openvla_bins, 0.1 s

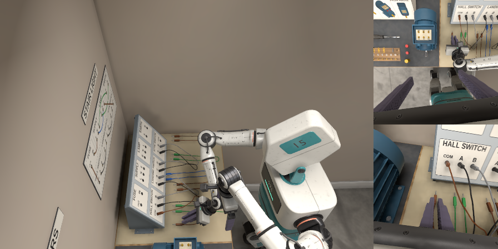R -10 485 1638, -62 49 61, 2 -77 64, 10. L 148 343 1275, 2 65 76, -17 -75 64, 128. Base. Camera 2427, -2 -65 -76

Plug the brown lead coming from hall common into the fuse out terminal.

127 129 129 128 128 128 40 128 128 128 128 128 128 255 128 128 128
